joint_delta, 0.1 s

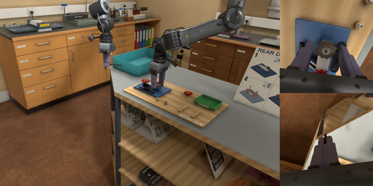R joints 51 31 -77 67 -67 -26 -4, 490 -225 992, 0 0 -100, -85 -52 0, 4. L joints 20 9 -47 68 -57 -65 9, 381 42 927, 0 0 -100, 100 -1 0, 57. Torso joints 727. Base. Camera 1254 641 1409, -69 -56 -46, -65 76 4

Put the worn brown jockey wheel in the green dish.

R500500500500500500500496 L500500500500500500500473
